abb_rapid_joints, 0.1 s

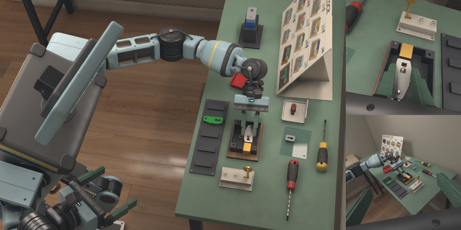R joints 104 63 -5 119 -67 79 9, 403 -263 1255, 54 79 -29, 82 -57 -1, 110. L joints 111 37 -74 59 -56 75 -72, 662 191 883, 4 -76 -65, -100 -4 -1, 26. Torso joints 323. Base. Camera 765 -792 2355, -20 55 -81, 97 22 -9
T_ROB_R: MoveAbsJ [104.5,63.1,-5.3,118.8,-66.7,79.0,9.3], vmax, fine, tool0;
T_ROB_R: g_MoveTo 110.0;
T_ROB_L: MoveAbsJ [111.3,37.1,-73.8,59.4,-56.5,74.7,-72.2], vmax, fine, tool0;
T_ROB_L: g_MoveTo 26.1;
Set_torso [323.2];
Set_base [0.0,0.0,0.0];

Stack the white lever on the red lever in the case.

T_ROB_L: MoveAbsJ [111.2,37.1,-73.8,59.5,-56.5,74.6,-72.3], vmax, fine, tool0;
T_ROB_L: g_MoveTo 41.1;
